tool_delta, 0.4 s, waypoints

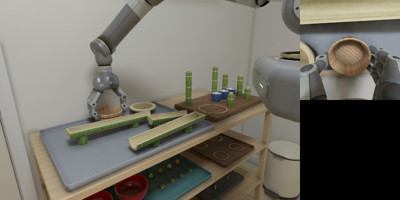R -198 299 852, -1 100 -1, -86 -1 -51, 115, tips 0 -71 176, 30 61 178, 0 67 178, -30 61 178. Base. Camera 355, -1 29 96, 100 4 0

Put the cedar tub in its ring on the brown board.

R516465436500500500485t500516501i500492500m500485501r500492500 B500500500
